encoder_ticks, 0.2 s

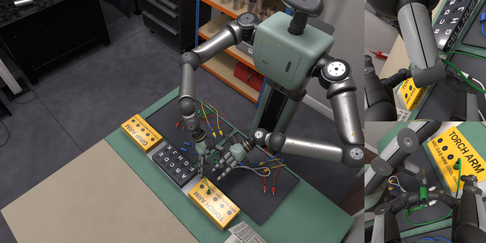R joints 77 17 -78 69 -62 15 166, 613 91 137, -5 67 -74, 90 -29 -32, 8, tips 0 -17 127, 23 87 141, 0 9 130, -23 87 141. L joints 64 52 -92 121 -6 -52 122, 615 98 132, 82 -29 -50, -58 -41 -71, 22, tips 0 21 129, 23 -103 129, 0 -19 131, -23 -102 129. Torso joints 804. Base. Camera 1116 421 1271, -39 -44 -81, -73 68 -1
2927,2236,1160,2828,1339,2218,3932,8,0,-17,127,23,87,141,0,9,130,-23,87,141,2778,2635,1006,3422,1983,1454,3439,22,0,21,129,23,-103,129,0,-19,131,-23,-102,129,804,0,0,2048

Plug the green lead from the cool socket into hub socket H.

2929,2251,1165,2842,1334,2221,3929,0,0,-2,118,23,90,140,0,-18,108,-23,89,140,2772,2677,1008,3474,1988,1443,3432,22,0,21,129,23,-103,129,0,-19,131,-23,-102,129,804,0,0,2048
